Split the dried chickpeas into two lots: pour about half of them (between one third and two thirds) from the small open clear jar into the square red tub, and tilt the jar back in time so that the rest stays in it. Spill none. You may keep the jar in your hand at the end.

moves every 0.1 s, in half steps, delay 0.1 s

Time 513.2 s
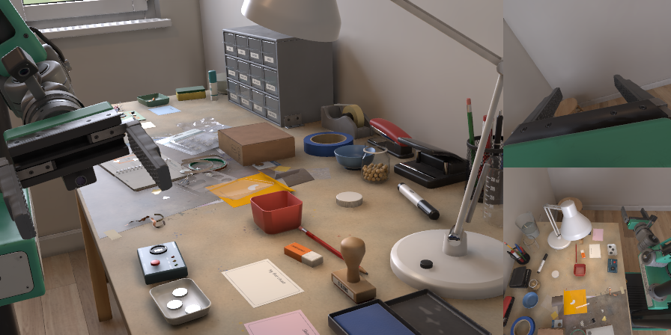C519 R466541361544516412410513458110e400459425

hold
R507504504500498500500
R519512512500494503496
R538526530500484506500
R557538547500476508496
R571544565502470510500
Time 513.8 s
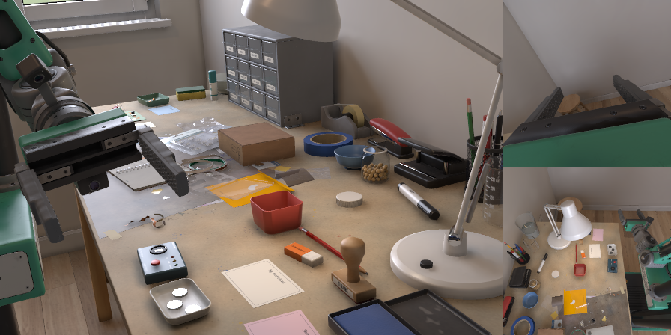C519 R473545366552518416414510449102e403461427

R574544576503468511497
R573540586503466511500
R569536591502466513496
R566532596502466513500
R562528601503466511497
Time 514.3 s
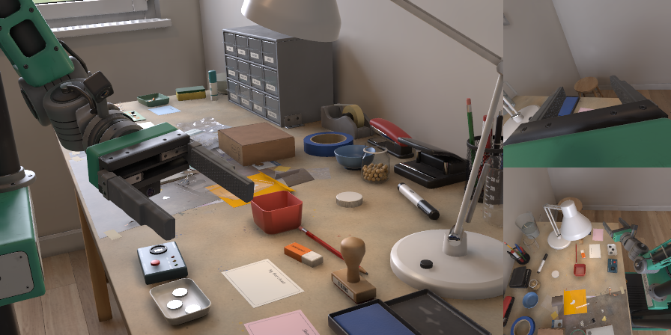C519 R491555388570526434431503428095e408464433

R558524602503466511500
R555522605503466511497
R552518608503466511500
R548514610503466511497
R545514610502466513500
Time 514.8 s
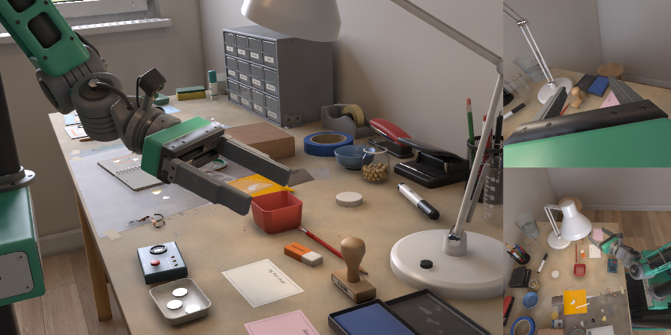C519 R505561415583534456454499411086e408464436

R546510613502466513496
R541510612503468511500
R540508613503468511497
R536508615503466511500
R537506616503466511497
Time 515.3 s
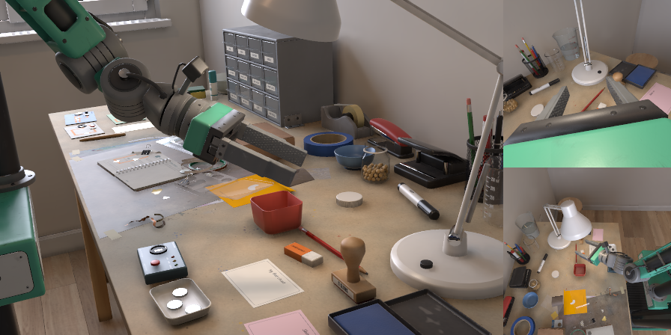C519 R516564443588543480480497402079e408463438

R536508615502466513500
R536508615502464513496
R534508616503462514500
R533508612503462514500
R533508609503466511500
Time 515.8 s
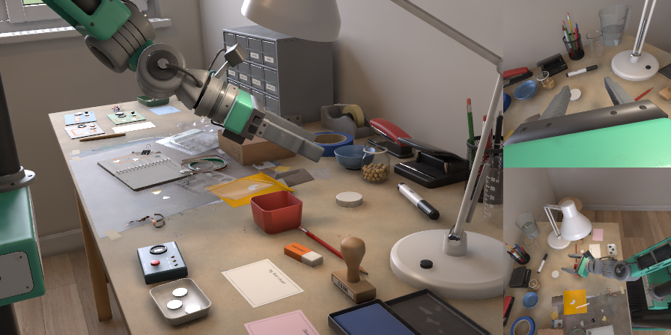C519 R526566472584553507510497401072e412464439

R531510605503470511500
R537514602503478508500
R542520596
R546528589
R545534575
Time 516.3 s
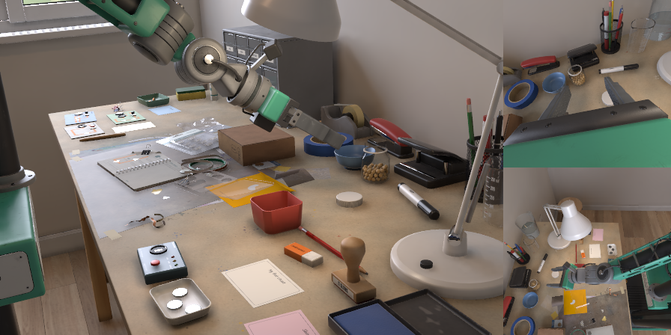C519 R536571498579558520525500403072e421473447

R539530547
R529524524
R516514509
hold
hold
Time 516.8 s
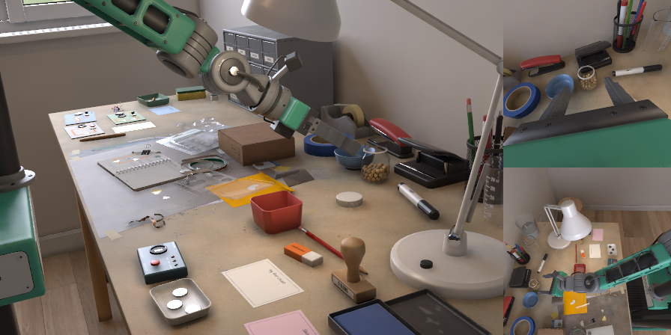C519 R542577504579558521525500403072e426481452

hold
hold
R503506500500500500485
R503514500
R506526500
R508534500
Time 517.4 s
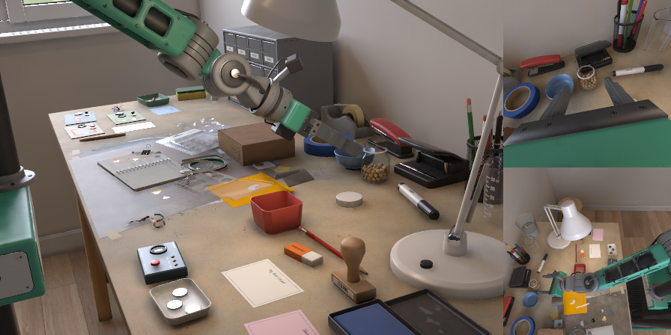C519 R543579504579558521525500403064e428483452

R514538502
R519538504
R524528506
R529520507
R530510506
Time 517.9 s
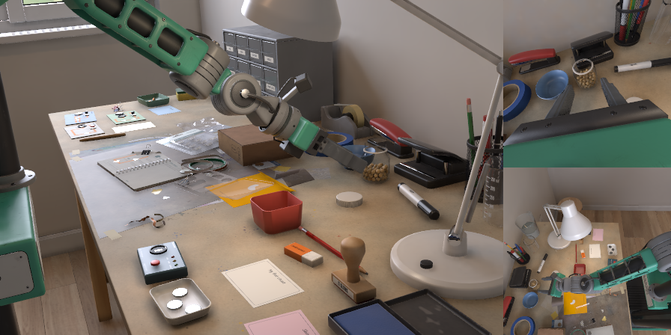C519 R548587505579558520525500403057e432491454

R530504506
R529502507
R526500507
R524500506
R520498505
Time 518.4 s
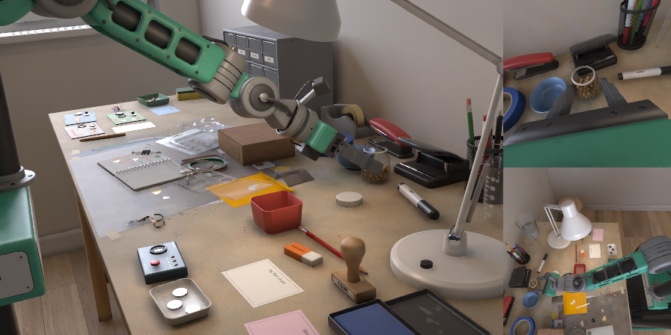C519 R555588507579558521525500403057e436497455

R514500505
R510498504
hold
hold
hold
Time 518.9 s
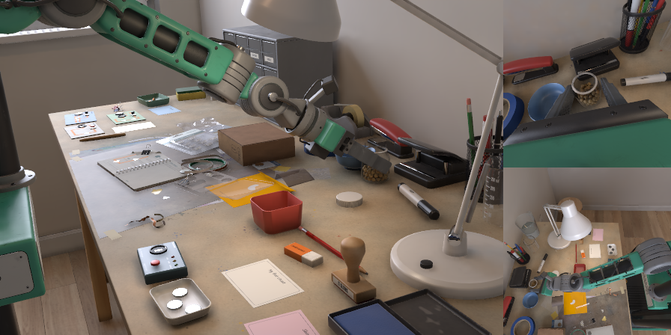C519 R558589508579558521525500403057e437499455

R500500500500500500487
hold
hold
hold
hold
hold
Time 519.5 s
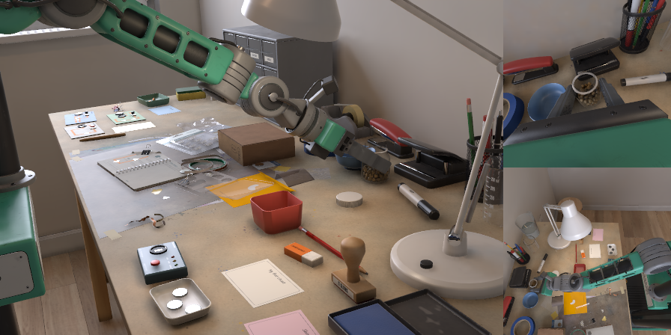C519 R558589508579558521525500403052e437499455

R499498499500500500492
hold
hold
hold
R499484499
R493468496
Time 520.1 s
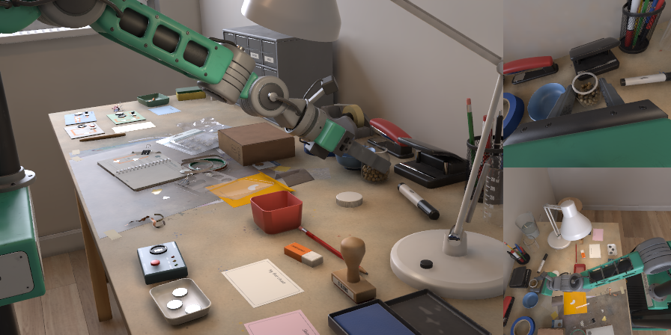C519 R558588508579558521525500403052e437498455

R481454491507506501500
R471450484514512505500
R465450479522520509500
R461458475526524510500
R458468472527524512500
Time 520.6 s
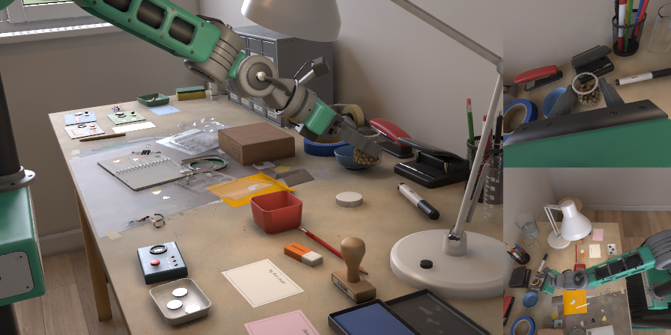C519 R552577504579558520515512402052e430485451

R455470472527524512500
R451474468529524513500
R446478467529526513500
R446482464527526512500
R445484465527524512500
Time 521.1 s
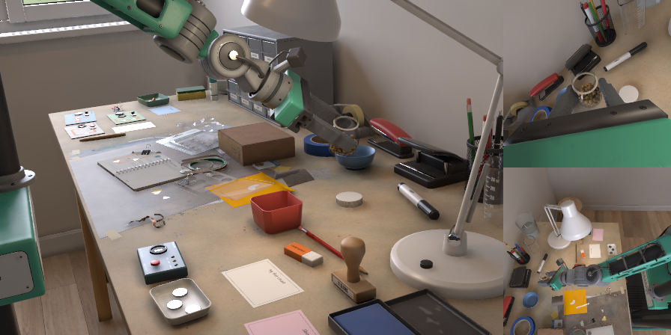C519 R539570496577561518492537408052e421473446

R443488464529524510500
R445490463529526510500
R445496463527526512500
R446498464529524513500
R448504465529524513500
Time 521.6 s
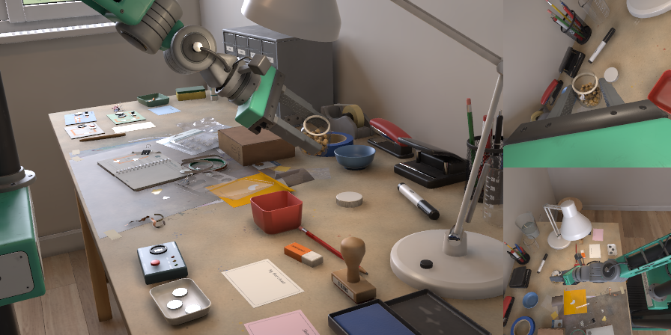C519 R525568487576563517469557424052e412464439

R451506468529524513500
R452508469527526512500
R456510471527526512500
R464512477526522510500
R474512484522518509500
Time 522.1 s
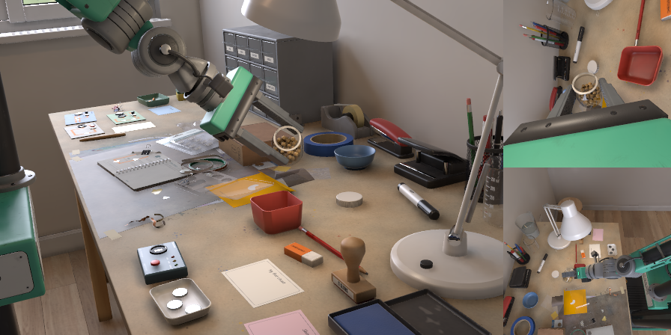C519 R513569479573566517449569449052e405459434

R483510489516514506500
R490506493510508504500
R496502496504504501500
R499500499
hold
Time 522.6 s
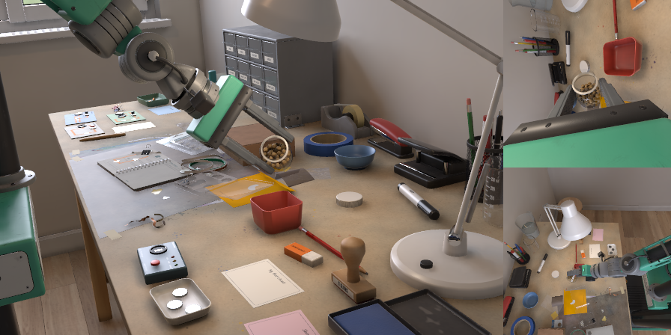C519 R509571477572567518442572462052e404459433

hold
R500500500
hold
hold
hold
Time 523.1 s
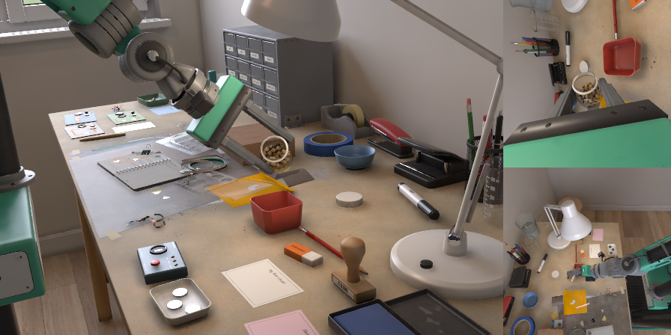C519 R509571477572567518442572461052e404459433

hold
hold
R501500499506504500500
R504502498513510498500
R508504497520516496500
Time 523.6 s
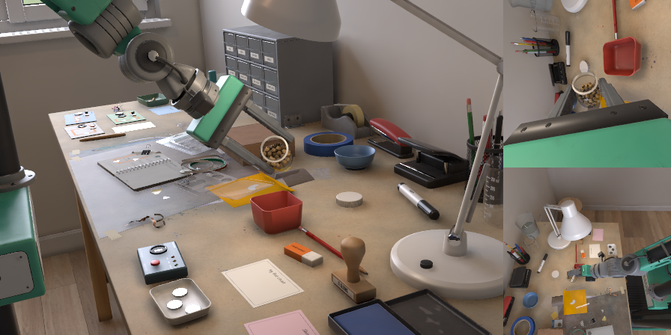C519 R510571477572567518442573464052e405459433

R510504498527520495500
R510506495528520493500
R510506493529520492500
R511506491531520490500
R508506491531518490500
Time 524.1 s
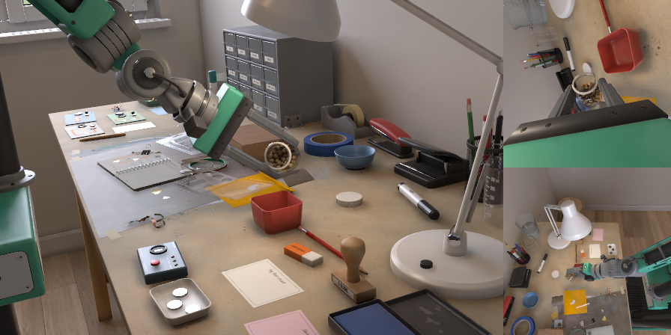C519 R512573476579558520442581493052e407462435

R507504493529516489500
R505504491529516489500
R505504491531516493500
R504504490532516497500
R505502491533516500500
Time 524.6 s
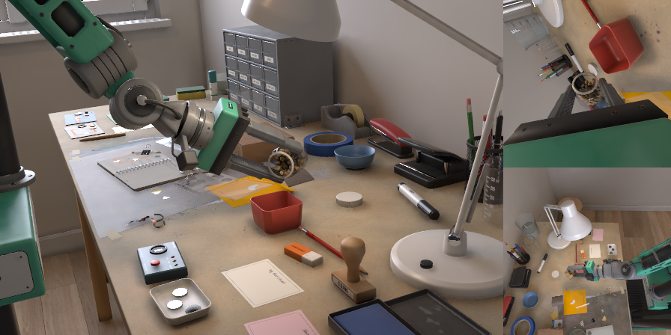C519 R514574474586546522450583524052e410466437

R505502491533516503500
R505502491533516503500
R502502491533516503500
R501502490533516503500
R501500490533514503500
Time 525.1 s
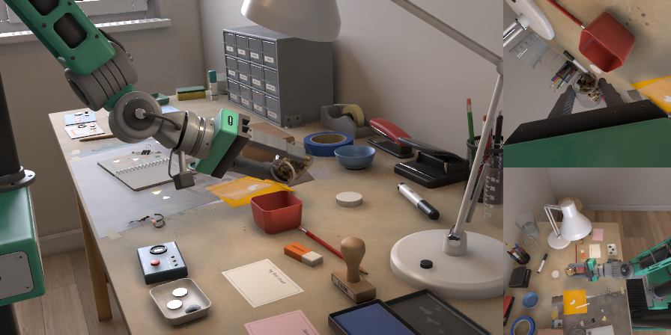C519 R515575471588541522454570554052e412468437

R501500490533514503500
R501498490533514500500
R501496490534514499500
R501496490534512496500
R501498490532510494500
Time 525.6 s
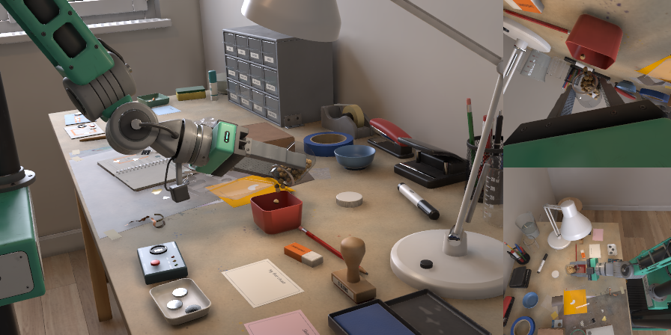C519 R515575469591535522462550578052e413470437

R498498490531510496500
R497498492524508498500
R500498494514504497500
R504500498503502503500
R504502501492500512500
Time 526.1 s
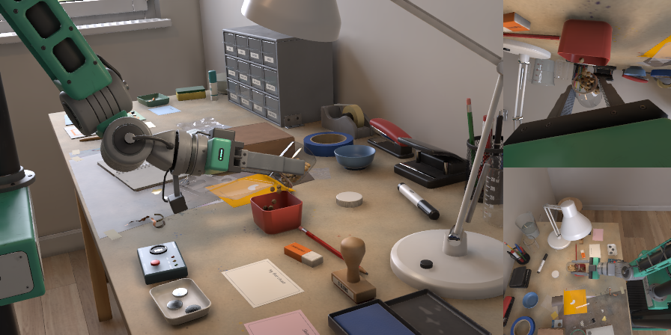C519 R515574467593528523468534589052e414473438

R503502506482496519500
R503504508477492525500
R503504511471488525500
R500502511471486522500
R499500510470484518500
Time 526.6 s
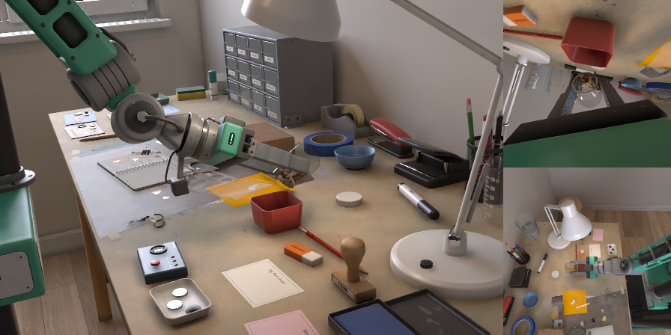C519 R516575469585548521457543579052e411465434

R499498510469482515500
R498498511469482513500
R498498511469480510500
R496498510469478507500
R495494509469476504500
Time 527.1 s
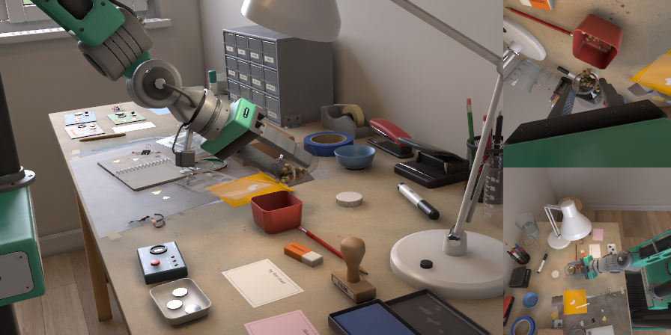C519 R516575472576563519440556557052e409462432

R492496509469476501500
R493496510472476498500
R492498509473476497500
R492498506473474497500
R492496506473474494500
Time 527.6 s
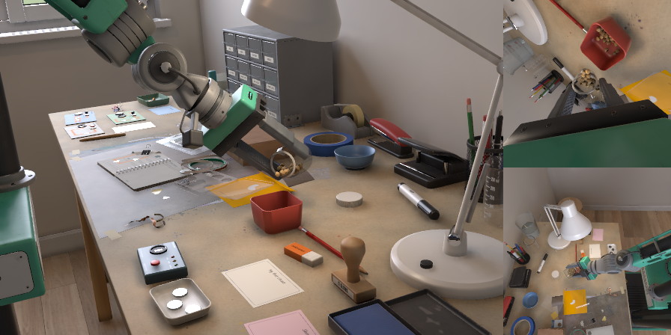C519 R514574474572567518430567526052e408461433

R492496506473474491500
R492496506474474490500
R492496506474476490500
R492496503474476487500
R492496503473476486500
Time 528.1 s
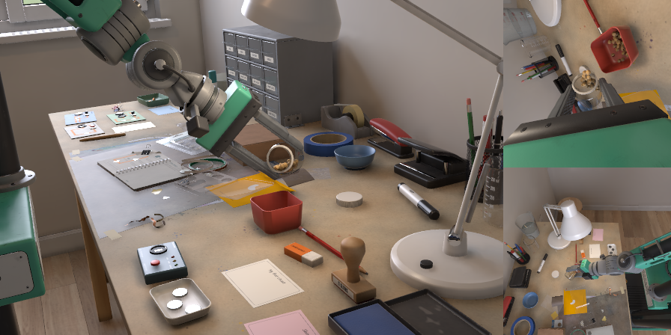C519 R512573475573566518434575493052e406461433

R493494502474476484500
R494494503474476484500
R496494502477478484500
R497494500477480484500
R497496500482486487500
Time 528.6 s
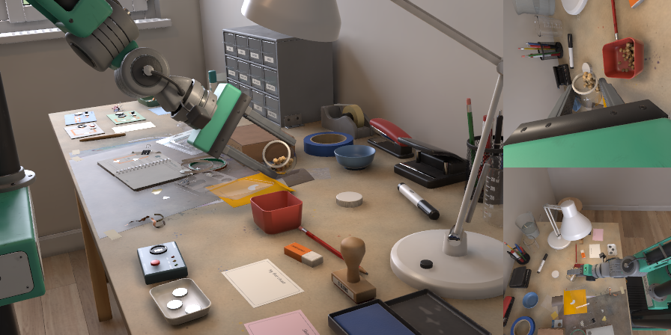C519 R510572476578560519449578463052e405461434

R497498500488490492500
hold
R500500500499498499500
R500500500
hold
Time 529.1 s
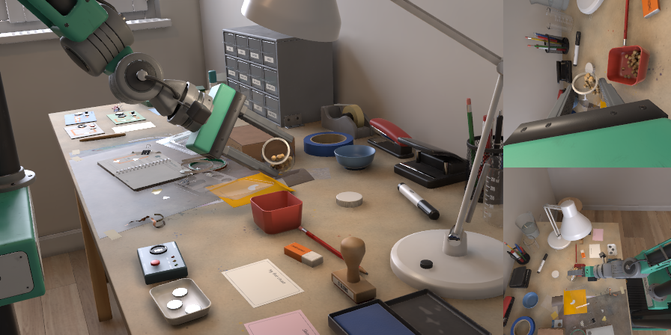C519 R510572476579557520456577454052e405461434

hold
hold
R500500500
hold
hold
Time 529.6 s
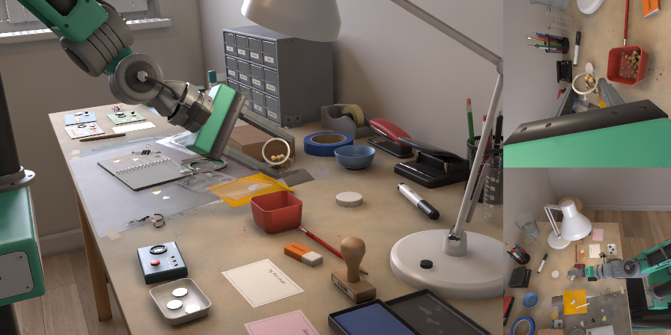C519 R510572476579557520456577454052e405461434

hold
hold
R500500500493496499500
R500500500484490496500
R500500500471480493500
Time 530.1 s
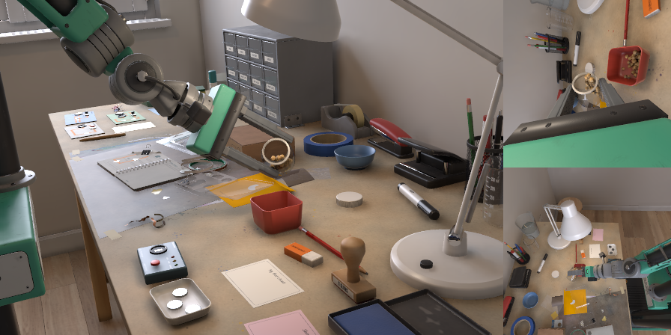C519 R510572476579558520457576451052e405461434

R499500499459470489500
R499498499453466486500
R500498500451464488500
R500500500450462486500
R500500500450462486500
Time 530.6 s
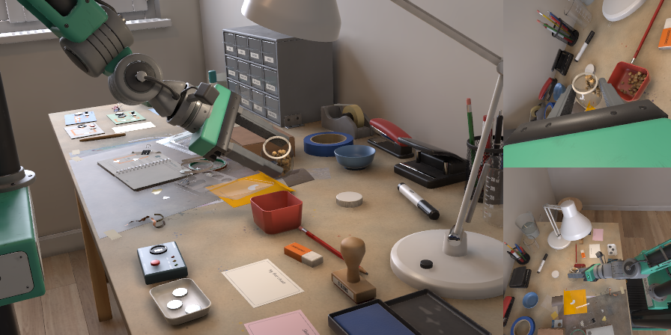C519 R510572476579558520482553417052e405461434

R500498500450464486500
R501498501450464486500
R500500500454466488500
R500500500460472490500
R500500500471480493500
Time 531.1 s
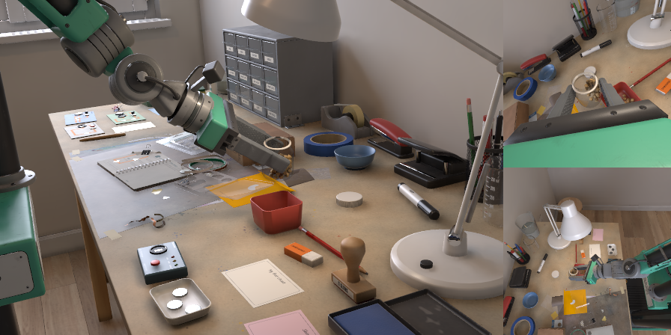C519 R510572476580557520516512402052e405461434

R500500500483488495500
R499500499491494498500
hold
hold
hold
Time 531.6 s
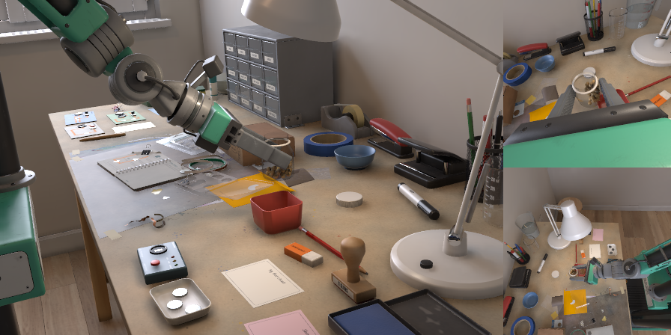C519 R510572476580557519524500403052e405461434

hold
hold
hold
hold
hold
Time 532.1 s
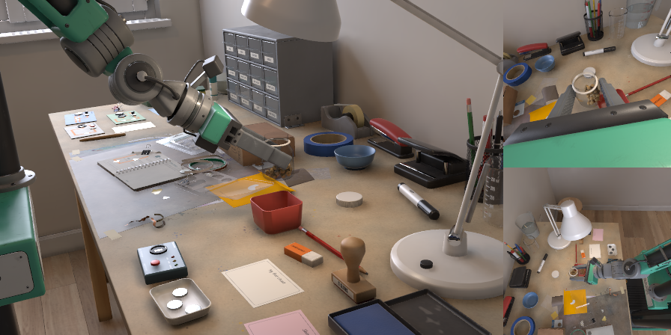C519 R510572476580557519524500403052e405461434

hold
hold
hold
hold
hold
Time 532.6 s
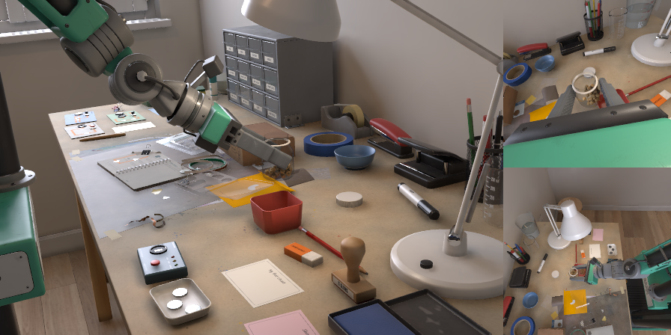C519 R510572476580557519524500403052e405461434

hold
hold
hold
hold
hold
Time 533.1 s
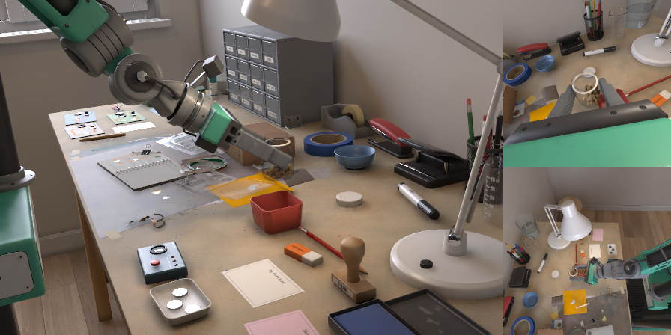C519 R510572476580557519524500403052e405461434

hold
hold
hold
hold
hold
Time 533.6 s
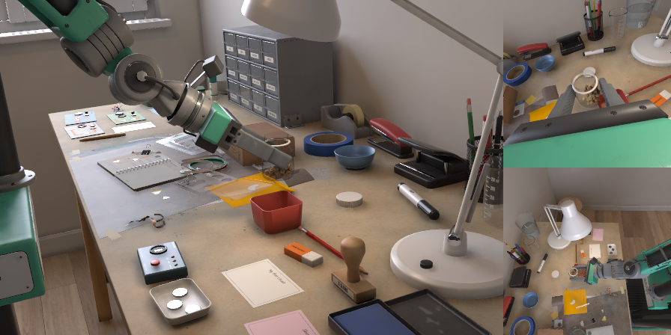C519 R510572476580557519524500403052e405461434

done
